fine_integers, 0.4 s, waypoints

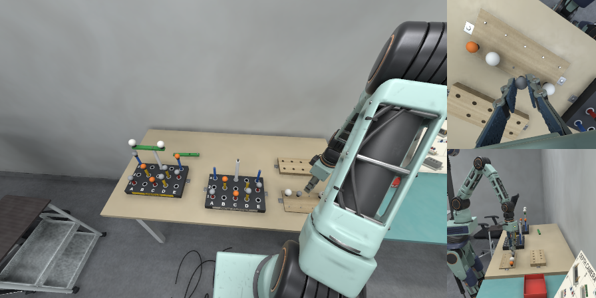R 406 -215 92, 0 0 -100, -70 72 0, 22. Base. Camera -1 140 758, 67 5 -74, 7 -100 0
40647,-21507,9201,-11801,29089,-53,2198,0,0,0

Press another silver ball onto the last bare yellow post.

40871,-5743,12681,-11817,29124,7,0,-7,23,-1
